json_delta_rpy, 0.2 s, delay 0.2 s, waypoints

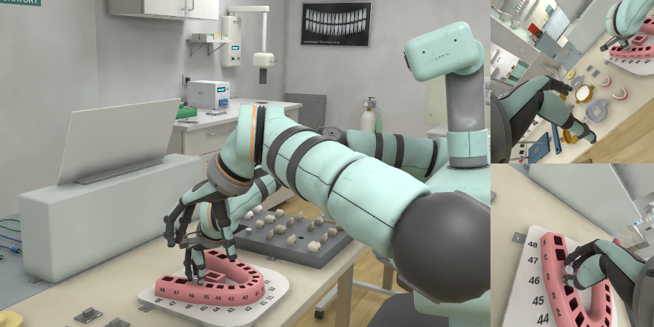R 549 111 57, -1 3 -100, 83 -55 -3, 13, tips 9 26 104, 22 53 105, 4 50 105. L 348 371 267, 0 0 -100, -100 0 0, 81, tips 13 10 103, 18 -89 104, 3 -90 105. Base. Camera -63 947 556, 50 -84 -23, -86 -52 2

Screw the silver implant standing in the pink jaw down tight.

{"right": {"position": {"x": 0.4, "y": 0.4, "z": 0.3}, "rotation": {"roll": 0.2, "pitch": -0.7, "yaw": 23.3}, "grip": 0.31, "thumb": {"thumb_x": 3.5, "thumb_y": -6.5, "thumb_z": 0.5}, "index": {"index_x": -1.4, "index_y": 4.0, "index_z": 0.0}, "middle": {"middle_x": 1.0, "middle_y": 8.1, "middle_z": 0.3}}, "left": {"rotation": {"roll": -0.1, "pitch": 0.2, "yaw": 0.1}}, "base": {"forward": 0.0, "left": -0.1, "turn_left": 0.0}}
